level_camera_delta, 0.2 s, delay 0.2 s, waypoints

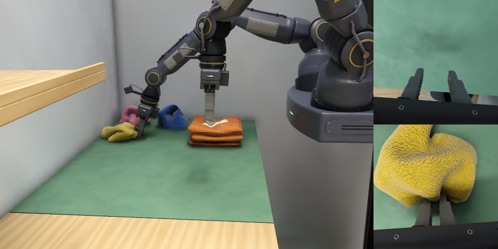R -185 397 1422, -32 95 4, 13 0 99, 10. L 55 231 1007, -5 100 1, 12 0 99, 40. Base. Camera 1192, 0 25 97, 100 2 0

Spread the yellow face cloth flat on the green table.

R501503499500499499494 L500500500500501501500 B500500500
